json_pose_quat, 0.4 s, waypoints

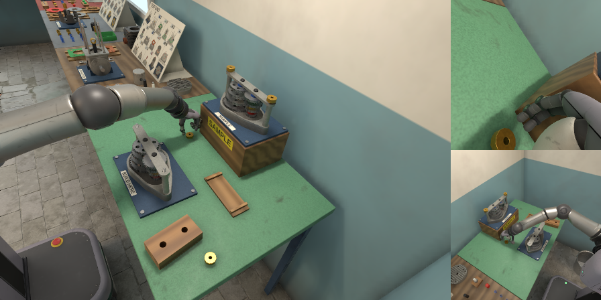R 652 -1 39, 0 0 -100, 98 18 0, 40, tips 13 13 105, 20 66 105, 5 65 105, -8 34 55. Base. Camera 301 -685 636, 46 59 -67, 84 -54 10
{"arm": {"position": [0.652, -0.001, 0.039], "rotation": [0.002, 0.641, 0.768, 0.001], "gripper": 0.040, "thumb": [0.013, 0.013, 0.105], "index": [0.020, 0.066, 0.105], "middle": [0.005, 0.065, 0.105], "ring": [-0.008, 0.034, 0.055]}, "base": [0.000, 0.000, 0.000]}

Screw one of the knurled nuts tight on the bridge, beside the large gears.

{"arm": {"position": [0.653, 0.000, 0.017], "rotation": [0.000, 0.641, 0.768, 0.000], "gripper": 0.041, "thumb": [0.012, 0.012, 0.105], "middle": [0.005, 0.067, 0.105]}}
